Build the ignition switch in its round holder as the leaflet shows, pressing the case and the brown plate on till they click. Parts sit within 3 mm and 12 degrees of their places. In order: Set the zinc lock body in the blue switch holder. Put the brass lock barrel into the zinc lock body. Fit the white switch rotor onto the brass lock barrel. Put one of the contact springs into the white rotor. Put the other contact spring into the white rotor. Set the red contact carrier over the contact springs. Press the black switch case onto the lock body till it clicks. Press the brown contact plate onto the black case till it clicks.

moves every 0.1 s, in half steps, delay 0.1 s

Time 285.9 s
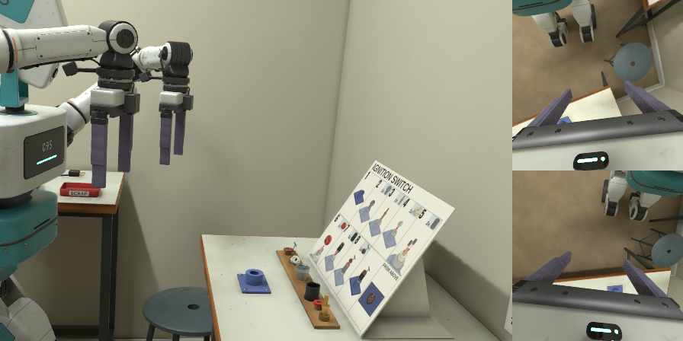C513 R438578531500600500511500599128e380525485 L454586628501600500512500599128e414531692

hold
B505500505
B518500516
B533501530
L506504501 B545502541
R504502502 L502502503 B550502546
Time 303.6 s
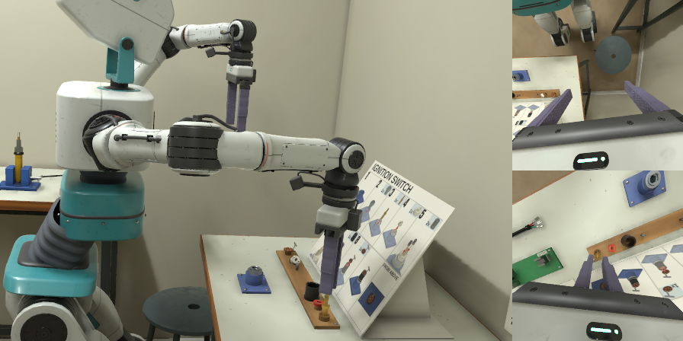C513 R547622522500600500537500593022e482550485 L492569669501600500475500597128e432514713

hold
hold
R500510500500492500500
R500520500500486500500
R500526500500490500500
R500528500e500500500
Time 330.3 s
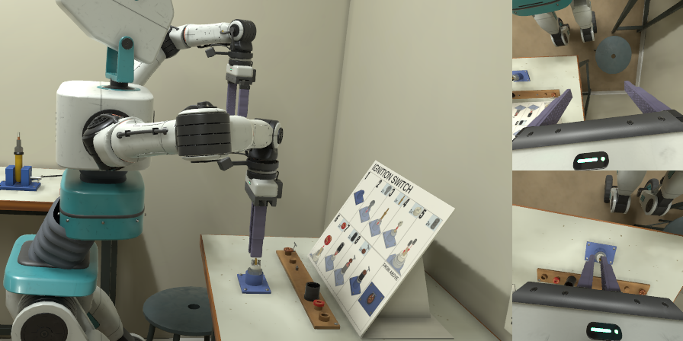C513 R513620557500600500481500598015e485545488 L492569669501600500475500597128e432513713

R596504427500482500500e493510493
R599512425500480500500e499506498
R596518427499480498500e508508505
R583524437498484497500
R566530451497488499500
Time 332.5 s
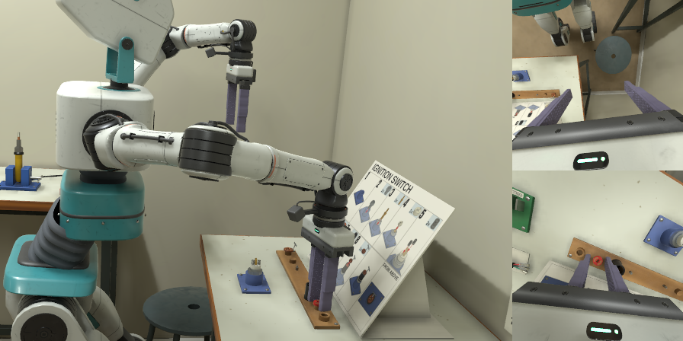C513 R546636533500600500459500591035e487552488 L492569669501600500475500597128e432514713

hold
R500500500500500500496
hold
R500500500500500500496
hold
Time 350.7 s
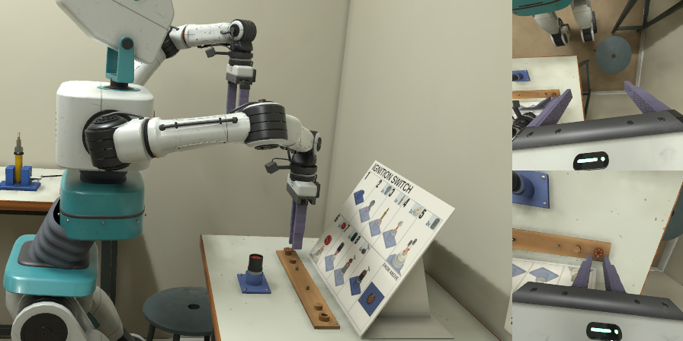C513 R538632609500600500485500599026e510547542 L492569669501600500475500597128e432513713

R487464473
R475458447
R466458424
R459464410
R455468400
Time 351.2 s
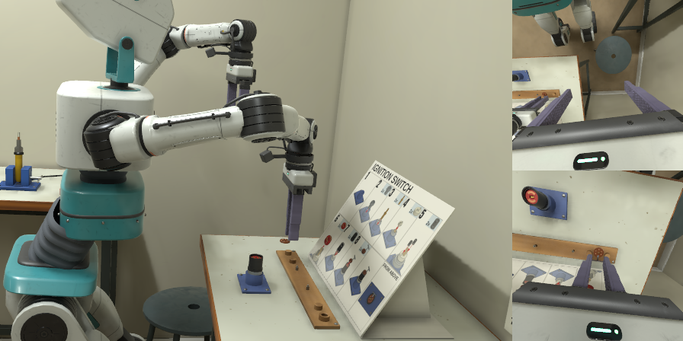C513 R533623599501600501485500599026e507541529 L492569669500600500475500597128e432513713

R453470397
R453474397e447494403
R456480402e443500411
R460492416
R468504432
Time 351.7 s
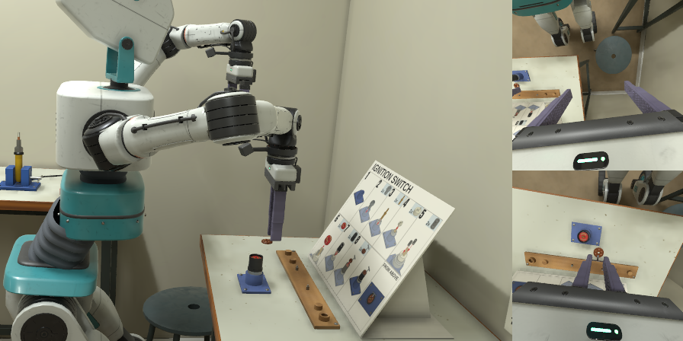C513 R521615571501600501485499599026e494539501 L492569669500600500475500597128e432514713

R484512460
R496514486
R499510498
hold
hold
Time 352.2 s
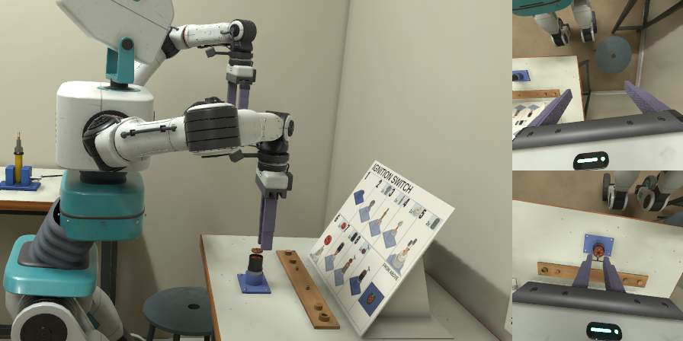C513 R516617562500600500485500599026e488543492 L492569669500600500475500597128e432514713

hold
R500506500499500503500
R500512500
R500514500499502503500
R500512500
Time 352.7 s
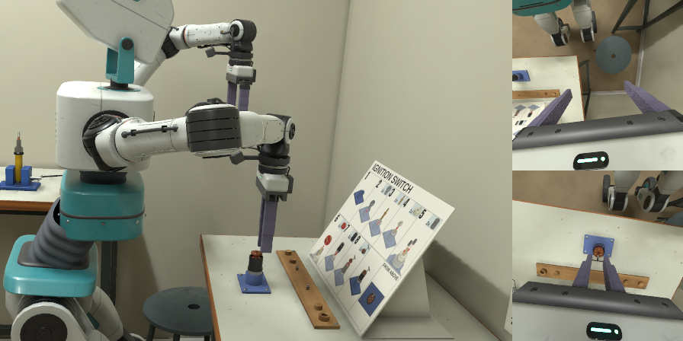C513 R516619562498600500485500599026e489543493 L492569669501600500475500597128e432514713

R500508500500500500500
hold
hold
R500500500500500500510
hold
hold
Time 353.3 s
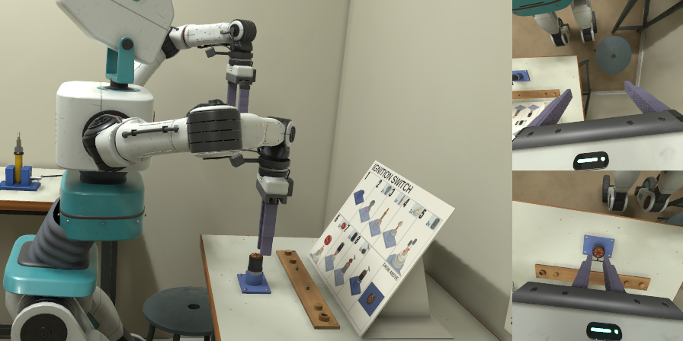C513 R516620562498600500485500599026e489544493 L492569669501600500475500597128e432514713

hold
hold
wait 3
R492500498
R482498497501498497500
R479498497
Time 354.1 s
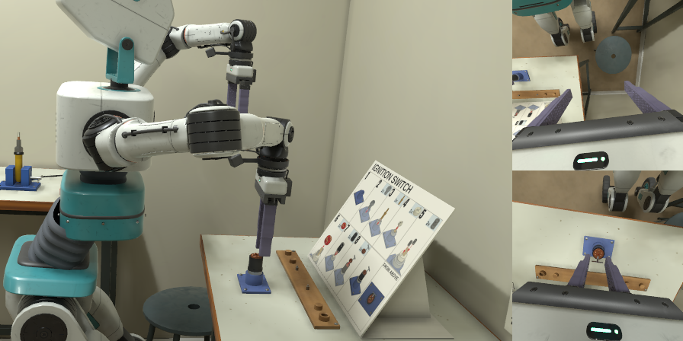C513 R515620561498600500485500599036e489544493 L492569669500600500475500597128e432514713

R481498496501500497500
R489498498
hold
hold
R500500500500500500463
hold
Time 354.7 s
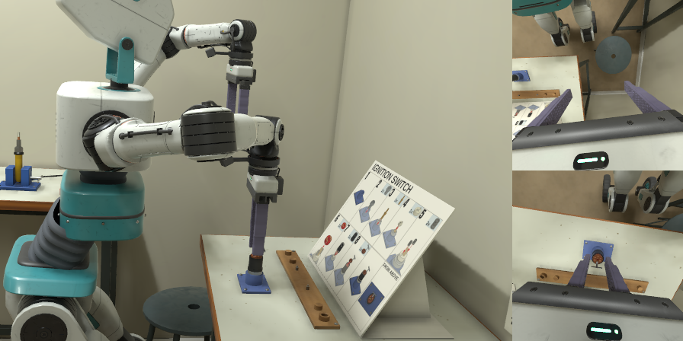C513 R512619561500600500485500599036e487545490 L492569669500600500475500597128e432514713

hold
hold
hold
hold
R500502500
R500506500
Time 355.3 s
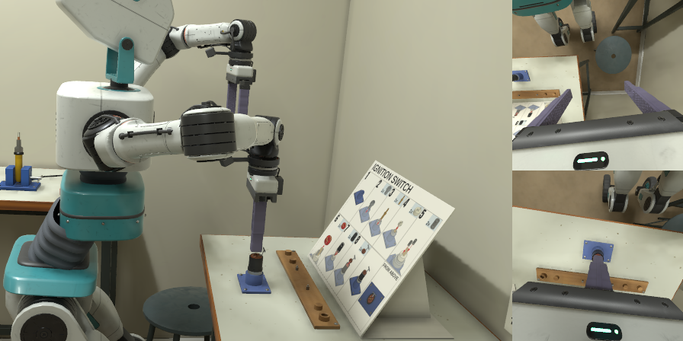C513 R512619561501600500485500599000e487545490 L492569669501600500475500597128e432514713

R500510500
R500512500
R498510501
R498506501
hold
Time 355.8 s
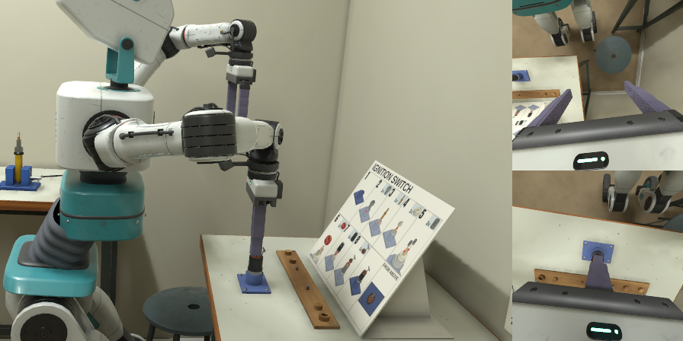C513 R512622561501600500485500599000e487545490 L492569669501600500475500597128e432514713

hold
R500510500
R500518500
R499524498
R499530498e503504501
R499530498e503504501
Re504506502
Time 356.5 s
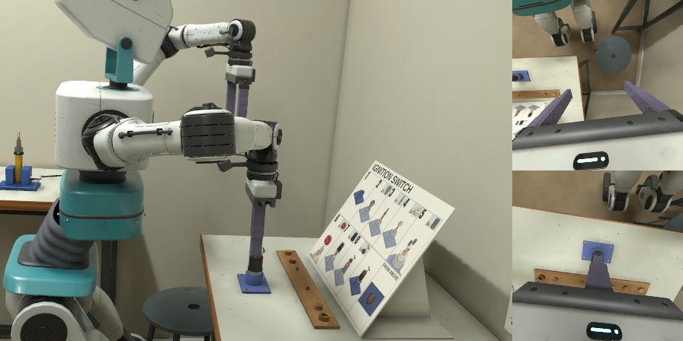C513 R512622561502600500485500599000e487545490 L492568669501600500475500597128e432513713

hold
hold
R499520498
R499508498
R500498500
R500488500501500502540
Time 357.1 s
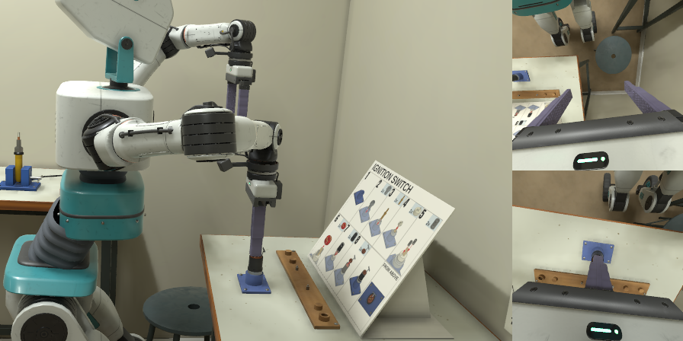C513 R512622561501600500485500599000e487545490 L492569669501600500475500597128e432514713

R500486500500498500540
R500494500500500500540
R500500500500500500540
hold
hold
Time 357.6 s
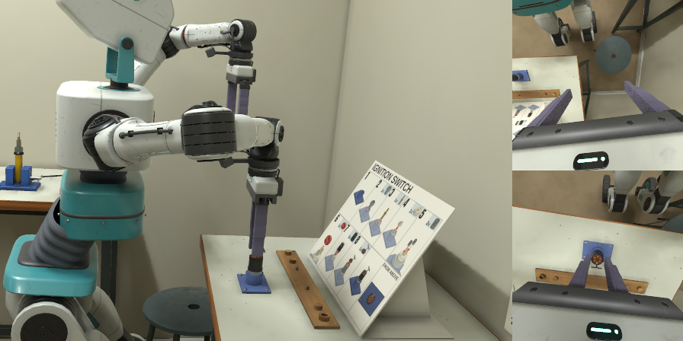C513 R512620561500600500484500599041e487544490 L492568669501600500475500597128e432513713

R503500501
R515500502
R527500504
R521500503
hold
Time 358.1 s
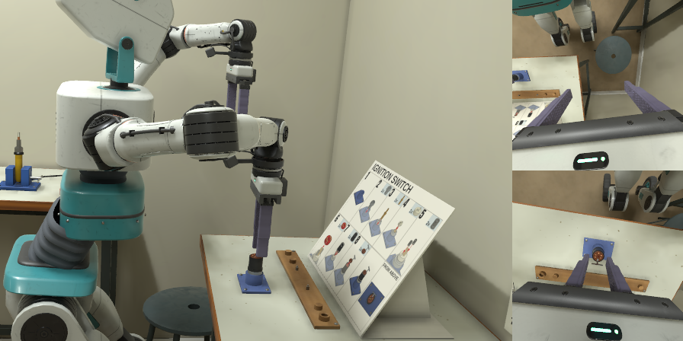C513 R515620561500600500484500599041e488544492 L492568669501600500475500597128e432513713

hold
R500500500500500500496
hold
hold
hold
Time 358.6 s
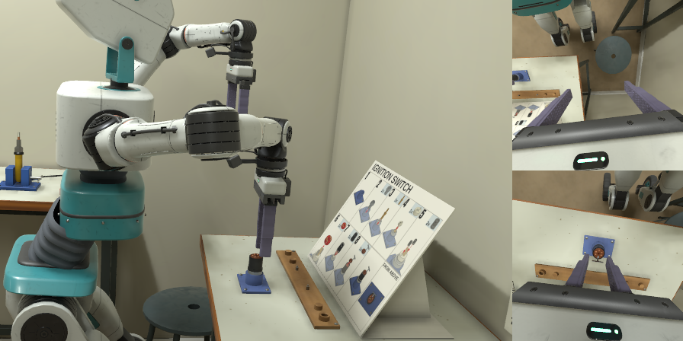C513 R516620561500600500484500599041e488544492 L492569669500600500475500597128e432513713

hold
R500500500500500500496
hold
R500500500500500500496
hold
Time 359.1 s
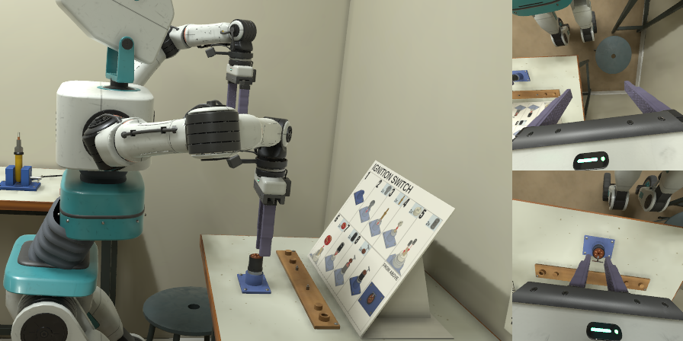C513 R516620561500600500484500599029e488544492 L492569669501600500475500597128e432513713

R500502500500500500496
hold
R500500500500500500496
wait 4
R500496500
R500490500
hold
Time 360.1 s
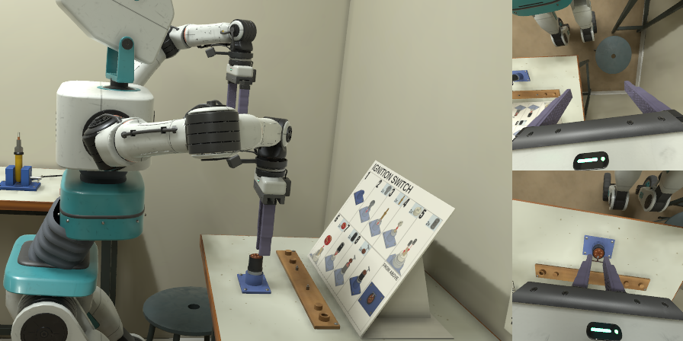C513 R516620561500600500484500599026e488544492 L492569669500600500475500597128e432513713

R500496500
hold
hold
R498504501
R498508501
R500508500
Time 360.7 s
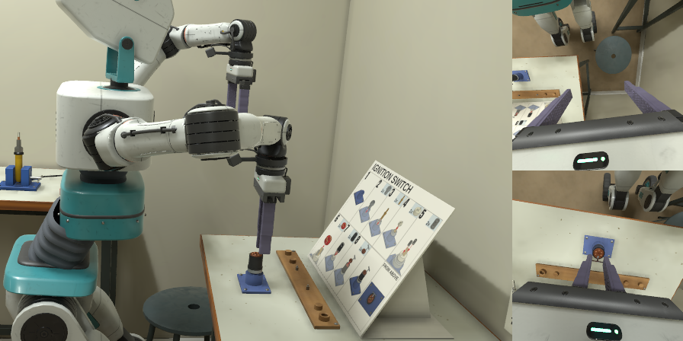C513 R515619561500600500484500599026e488544492 L492569669501600500475500597128e432513713

hold
hold
R500500500500500500510
hold
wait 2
R500496500
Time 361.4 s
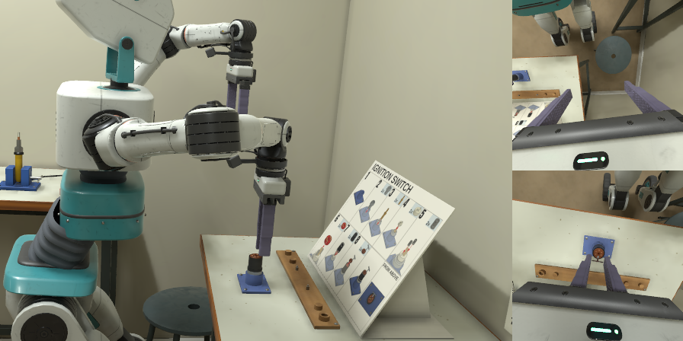C513 R515620562500600500484500599036e488544492 L492569669501600500475500597128e432513713

R500480500
R498460497500500500540e492482498
R491442482500500500540
R483432466500500500540
R472434445500500500540
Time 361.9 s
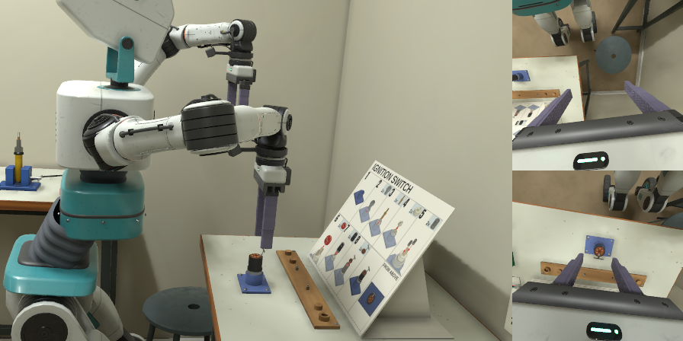C513 R515612560500600500484500599076e486542490 L492569669500600500475500597128e432513713

R465442434500500500530
R469458444
R480472461
R491486479
hold
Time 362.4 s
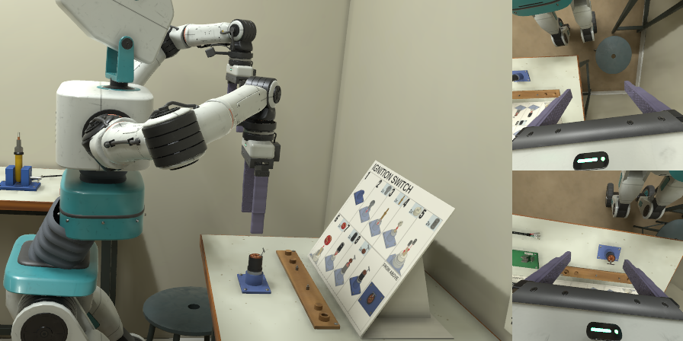C513 R507598546501600501484499599127e473546480 L492569669500600500475500597128e432513713

hold
hold
hold
hold
hold
